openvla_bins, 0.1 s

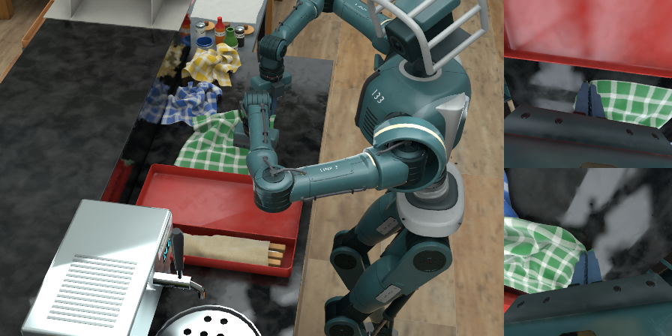R 50 -159 2137, -3 78 62, 85 -31 43, 3. L 9 -6 1987, -1 74 67, -97 -19 18, 3. Base. Camera 1359, 1 -74 -67

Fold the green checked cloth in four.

129 125 125 124 129 131 9 128 124 124 128 128 128 9 128 128 128
